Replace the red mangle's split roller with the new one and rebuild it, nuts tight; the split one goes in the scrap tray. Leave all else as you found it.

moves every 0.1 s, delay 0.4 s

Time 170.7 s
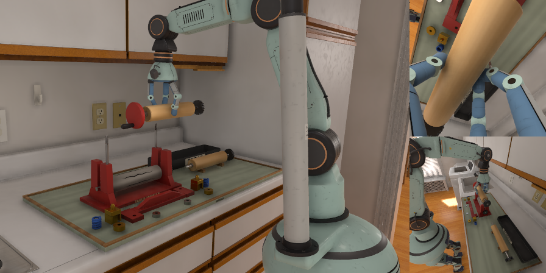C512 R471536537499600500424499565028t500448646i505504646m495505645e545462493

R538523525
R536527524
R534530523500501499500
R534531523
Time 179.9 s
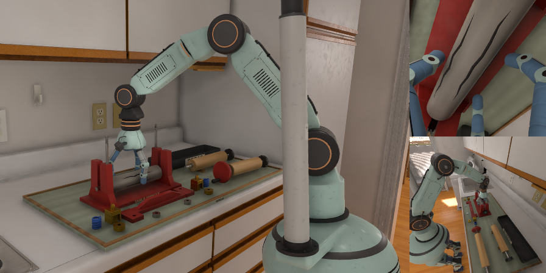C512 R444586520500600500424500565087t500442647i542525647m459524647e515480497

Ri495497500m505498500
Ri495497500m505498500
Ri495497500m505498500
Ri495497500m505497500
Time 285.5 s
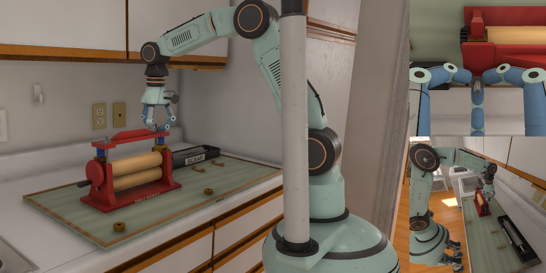C512 R460554541500600500406500467016t500482632i513508632m487508632e533469500

Rt500493501i507504501m493504500
Ri508504501
Ri507504501m497502501
Ri506503501
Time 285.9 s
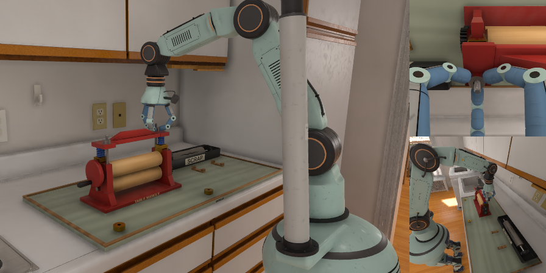C512 R460554541500600500406500467020t500481632i515509632m485508632e533469500

Ri505503501
R500500499
R499495499i503502502
R499488499t500501500
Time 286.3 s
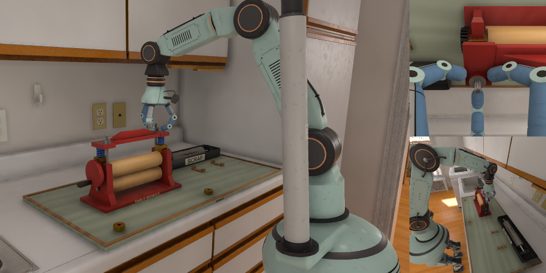C512 R460554541500600500406500467034t500474632i521512632m479512633e533469500

R500480500i498500501
R501475500i497498500
R500477501t500501500i497498499
R499484501
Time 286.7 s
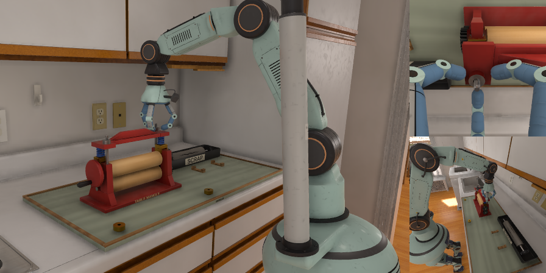C512 R460552541500600500406500467037t500474633i525514633m479512633e533469499

R499492500i499499499
hold
Ri499500500
hold
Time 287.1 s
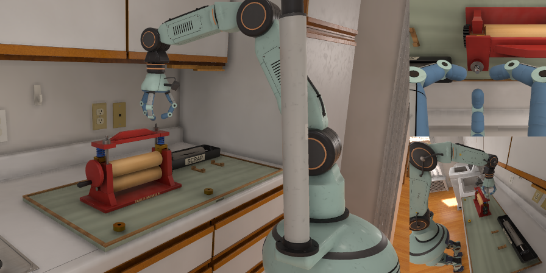C512 R460543541500600500406500467034t500475633i522513633m479512633e534468499

Rm499500500
Rt500493506i506503506m494503506
Rt500479513i521512514m479512514
Rt500457515i534520515m466520515
Rt500456508i539523508m461523508
Rt500465501i530517501m469518501
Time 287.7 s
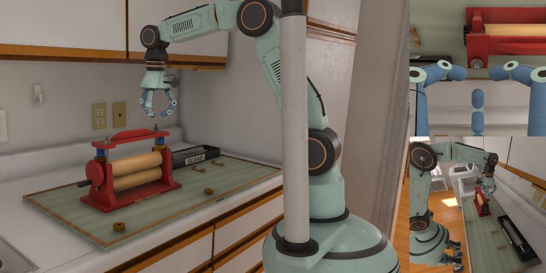C512 R460542541500600500406500467035t500474634i522513634m478513634e534468498

Rt500481497i518510497m482511497
Rt500492498
Ri503502499
hold
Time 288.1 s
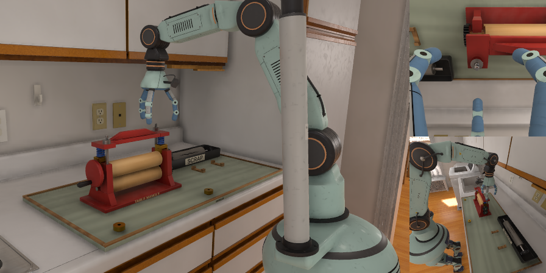C512 R460542541500600500406500467130t500426648i563536648m437536649e534468498

hold
R502500500t500510501i491495500m508495500
R505500499t500513500i489494500m511493500
R508501498t500512500i490494500m510494500
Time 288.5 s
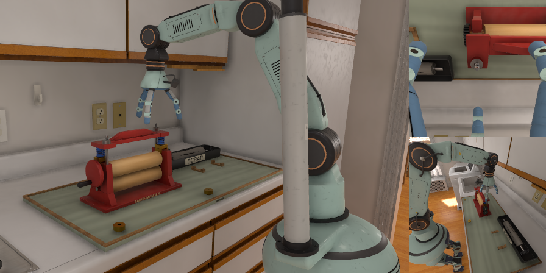C512 R460542541500600500406500467142t500418646i571541646m429541646e534468498

R510502497t500507500i491494500m509494500
R513502496t500505500i490494500m510494500
R515502496t500504500i490494500m510494500
R518502495t500505500i490495500m510495500
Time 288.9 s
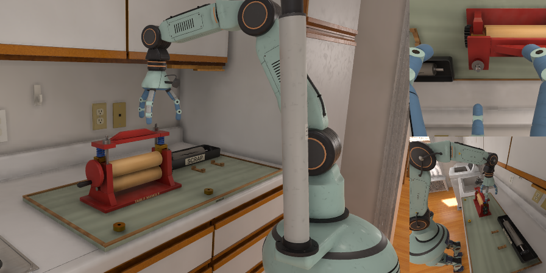C512 R462542541500600500406500467124t500430647i560535647m440535647e536467498

R521503494t500507500i490494500m510494500
R522504494t500508500i490494500m510494500
R522505493t500509500i490494500m510494500
R522507493t500509500i490494500m510494500
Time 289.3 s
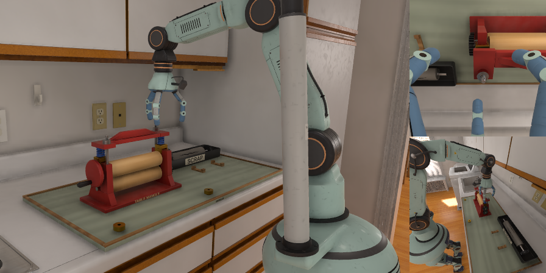C512 R468543539500600500406500467102t500437647i549528647m451528647e541464495

R521508493t500509500i489494500m511494500
R520510493t500508500i489494500m511494500
R519512492t500511500i490495500m510494500
R518514493t500512500i495497500m505497500
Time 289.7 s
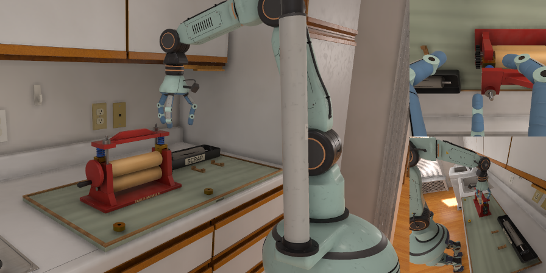C512 R478546536500600500406500467077t500447647i538521647m462522647e549461491

R516516493t500512500i497498500m504498500
R515518493t500509500m501499500
R514519492t500503499i494496498m506497498
R512519493t500505500i499500500m501500500
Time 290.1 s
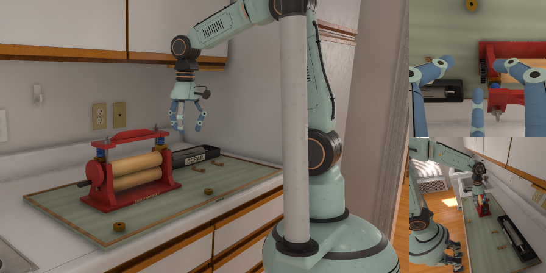C512 R486551532500600500406500467052t500460647i526515647m474515647e555459488

R511520493t500504499i496498499m504498499
R510521493t500504500i502501501m498501501
R510521493
R510521493
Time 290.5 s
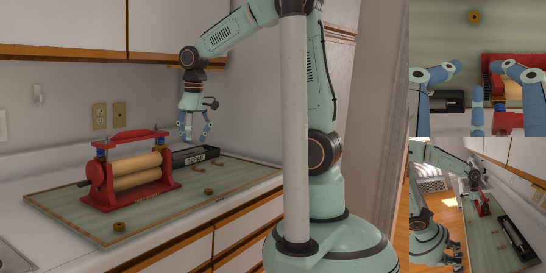C512 R492559529500600500406500467040t500468646i523513646m477513646e557458486

R511520493
R511520493
R510520493
R510519493
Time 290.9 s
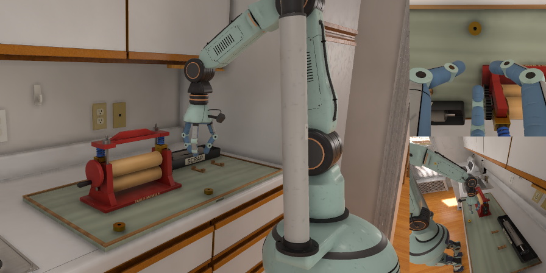C512 R497568526500600500406500467040t500472646i524514647m476514647e557458486

R509518494
R509517495
R507514495
R506511496
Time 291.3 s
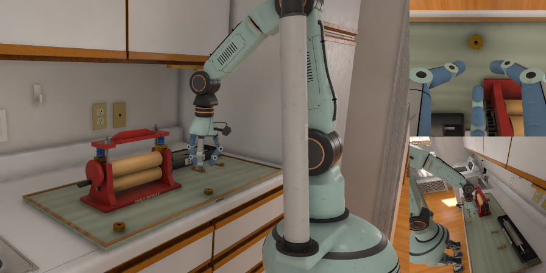C512 R501577523500600500406500467040t500472646i524514647m476514647e557459487

R505509497
R503507498
R502505498
hold
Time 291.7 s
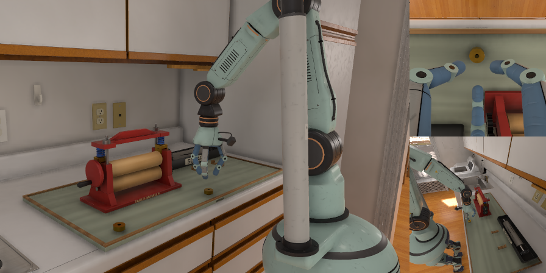C512 R504583521500600500406500467040t500472646i524514647m476514647e555459488

hold
hold
R501507500
R503514499
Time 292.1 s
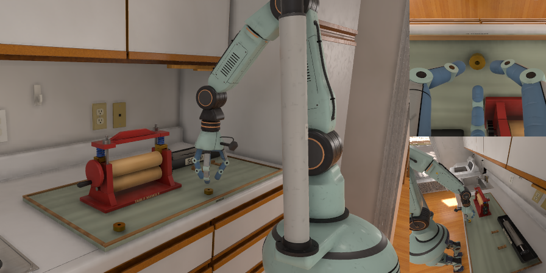C512 R505586520500600500406500467040t500472646i524514647m476514647e554459488

R502519499
R501520500t500505500i495497500m505497500
R500517500
R500511500t500505500i495497500m505497500
R500505500t500505500i495497500m505497500
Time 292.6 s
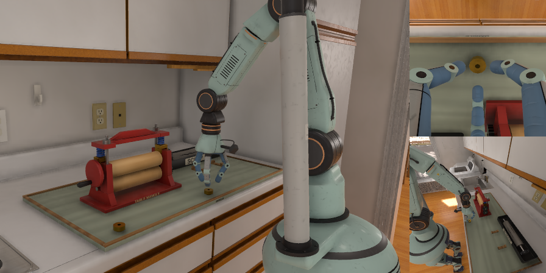C512 R506589520500600500406500467040t500472646i524514647m476514647e551460491

Rt500505500i495497500m502498500
Rt500505500i495497499m500500499
Rt500502499i496498498m505498498
Rt500507497i490494495m513494495
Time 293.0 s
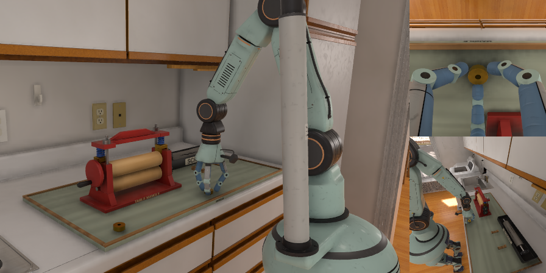C512 R506596520500600500406500467030t500477646i520511647m480512647e547462493

Rt500509496i487492493m516491493
Rt500509496
R500494500t500510495i486494493
R500486500
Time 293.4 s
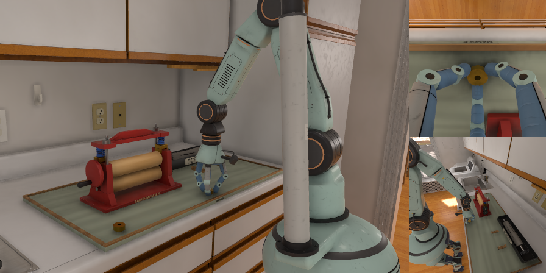C512 R506596520500600500406500467025t500480647i517510647m481511647e547462493

R498478501i486494493m515492493
R495472502500498500500i486493493
R487464506500492500500t500511495i484492492m517491491
R479457510500486500500t500512495i483491491m519490490
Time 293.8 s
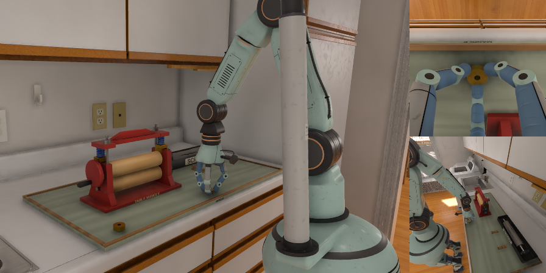C512 R506594520500600500406500467023t500481646i517509646m482510647e549461492

R475455511499484500500t500512494i482491490
R474455512499484500500m519490489
R473455512500484500500
R472456512500483500500
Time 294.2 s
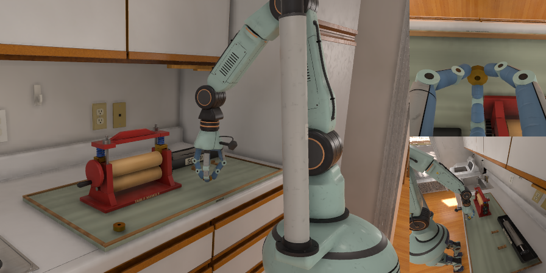C512 R502580522500600500409500459023t500481646i517509646m482510647e556459487

R470458514500483500500
R467461516500484500500
R463465517500484500500
R460471518500484501500
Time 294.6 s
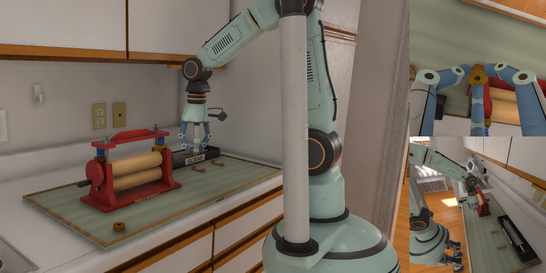C512 R491560527500600500421500438023t500481646i516509646m482510647e556459487

R460476518500484501500
R463480517500486500500
R471485513500489500500
R480490509500493501500
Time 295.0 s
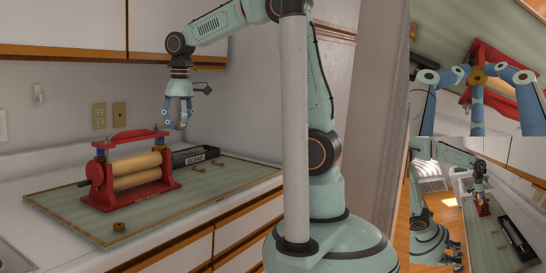C512 R476543534500600500439500421023t500481646i516509646m482510647e547462492

R491495504500497501500
hold
R500500500
hold
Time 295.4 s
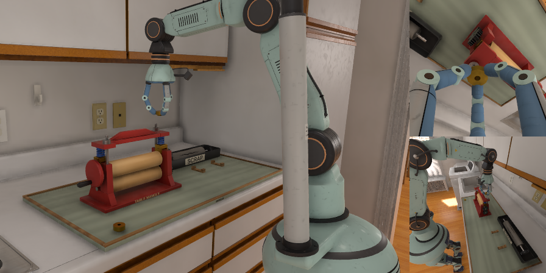C512 R462535540501600499455500411023t500481646i516509646m482510647e536467498

R500501500
R500507500
R500513500
R500517500
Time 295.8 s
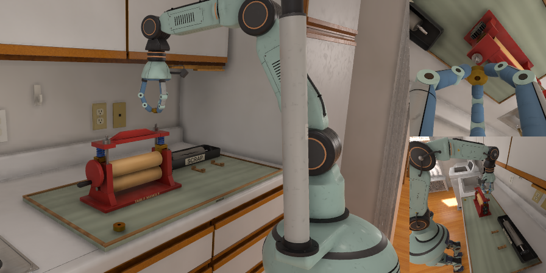C512 R461535541500600499456500410023t500481646i516509646m482510647e535467498

R501517500
R500513500i482492491m519490490
R500509500
R500508500
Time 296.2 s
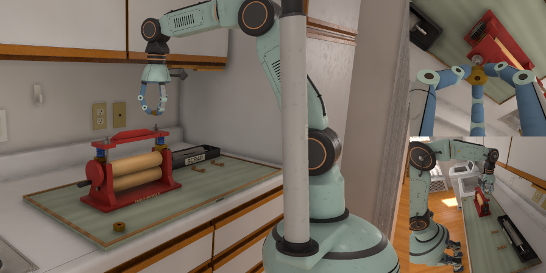C512 R461538541500600499456500410023t500481646i516509646m482510647e535467498

R500508500
R500505500
hold
hold
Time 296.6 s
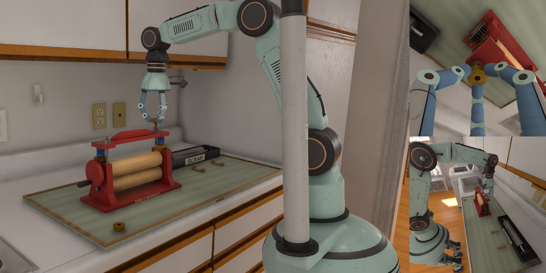C512 R461544541500600499456500410023t500481646i516509646m482510647e535468499

R499501500501523500500
R499501500501546500500
R500501500500554500500
R500501501500555499500i481493491m518489490
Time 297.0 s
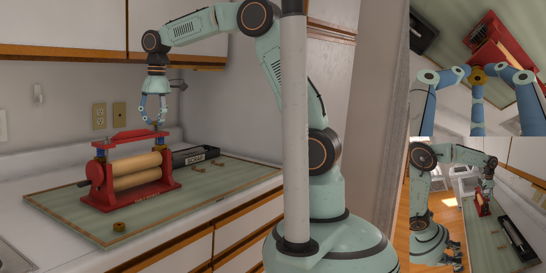C512 R461546541500600499456500410023t500481646i517509646m482510646e535468499

R500501501500556499500
R500501501500556500500
R500501501500555500500
R500501501500555499500
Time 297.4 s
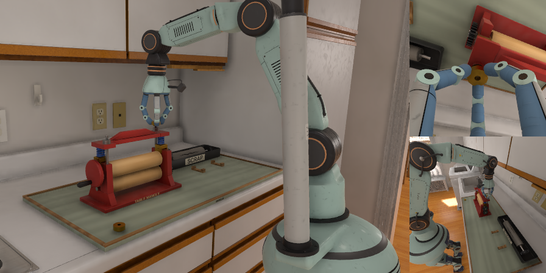C512 R461546541499600500411500454023t500481645i517509646m483510646e535468498

R500501501500555499500
R500501501500556500500i480494490m518488490
R501501501500556500500
R501501501500555499500
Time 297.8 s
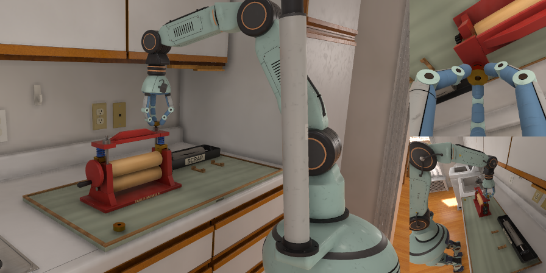C512 R461546541500600500406500535023t500481645i517509647m483510646e534468499

R501501501500555499500
R501501501500556500500
R502501501500555500500
R502501500500556499500
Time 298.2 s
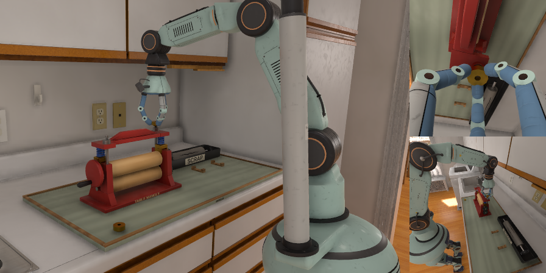C512 R460546541500600500462500593023t500481645i517509646m483510646e534468499

R502501500500556499500
R502501500500556499500
R502501500500555500500
R501501499500555500500t500509496i486495493m515492493
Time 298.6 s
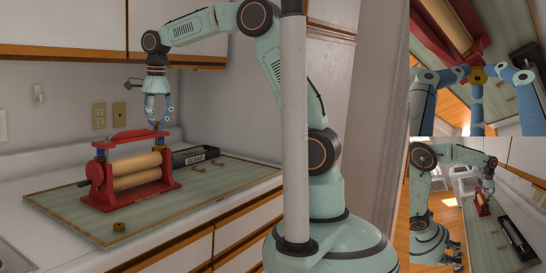C512 R460546541499600500543500590023t500481646i516509646m482509646e534468499

R501501499500556499500t500503499i495498498m505497498
R501501499500552499500t500499500i501501500m499501500
R500501499500532500500t500497500i502502500m497501500
Rt500496500i503503500m497502500
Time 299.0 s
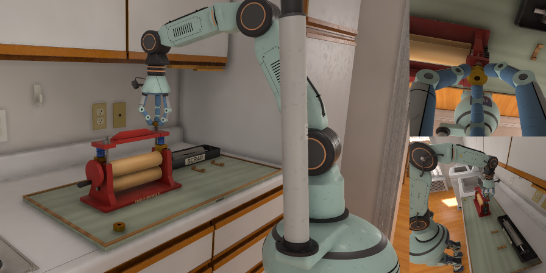C512 R461546541499600500596501529023t500481646i516509646m482509646e535468499

hold
R500500500500500499500t500499500i501501500
Ri502501500m499501500
R500500500500500500500t500499500
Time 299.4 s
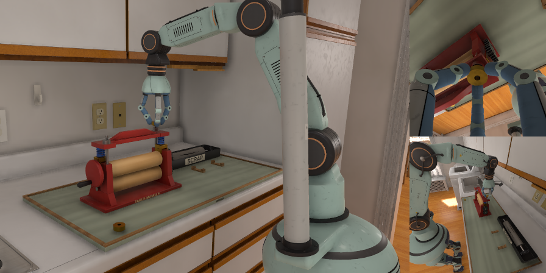C512 R461546541500600500595500470028t500478646i519510647m480511647e535468499

R500500500500496501500
R501500500500477500500
R500500500500456500500t500499501
R499500500500446500500
